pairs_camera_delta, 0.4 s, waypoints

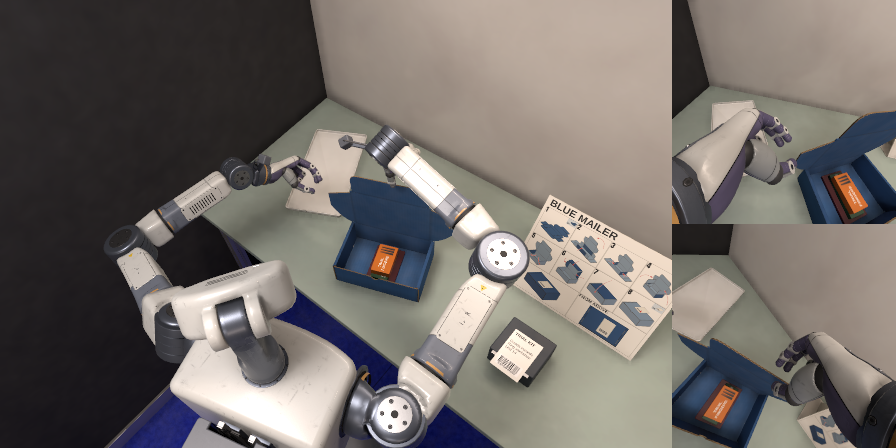R 146 -116 1307, 9 64 77, 36 -74 57, 22, tips 15 28 125, 24 66 126, 6 66 125, -10 40 66, -21 39 59. L -62 -111 1470, 77 55 32, -35 79 -50, 26, tips 15 -26 124, 24 -67 125, 6 -68 125, -10 -40 66, -22 -39 60. Base. Camera 1352, -12 -57 -81

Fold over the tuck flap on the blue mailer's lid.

R: position x=+1 y=+3 z=+4 grip=-7 thumb thumb_x=+0 thumb_y=+5 thumb_z=+0 index index_x=+0 index_y=-7 index_z=+0 middle middle_x=+0 middle_y=-5 middle_z=+0 ring ring_x=+0 ring_y=+0 ring_z=-1 little little_x=+0 little_y=+0 little_z=-1 | L: position x=-1 y=+1 z=+0 rotation rx=+0.2 ry=-0.1 rz=+0.0 thumb thumb_x=+0 thumb_y=+0 thumb_z=+0 index index_x=+0 index_y=+0 index_z=+0 middle middle_x=+0 middle_y=+0 middle_z=+0 ring ring_x=+0 ring_y=+0 ring_z=+0 little little_x=+1 little_y=+0 little_z=+0 | base forward=+0 left=+0 turn_left=+0.0
